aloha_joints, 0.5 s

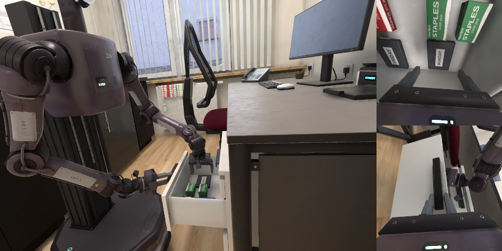R joints -25 3 -39 70 -1 35 82, 281 105 131, 76 64 -12, 16 0 99, 25. L joints 8 22 -31 77 -27 -82 145, 419 257 82, 0 37 -93, -100 0 0, 96. Torso joints 476. Camera 584 -628 609, -23 93 -28, 97 21 -10
[0.135, 0.389, -0.538, 1.339, -0.478, -1.424, 2.535, 0.88, -0.437, 0.056, -0.685, 1.214, -0.018, 0.610, 1.427, 0.22, 0.476]

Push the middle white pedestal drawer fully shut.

[-0.010, 0.315, -0.265, 1.724, -0.560, -1.721, 2.411, 0.88, -0.418, 0.051, -0.675, 1.219, -0.031, 0.576, 1.443, 0.11, 0.476]
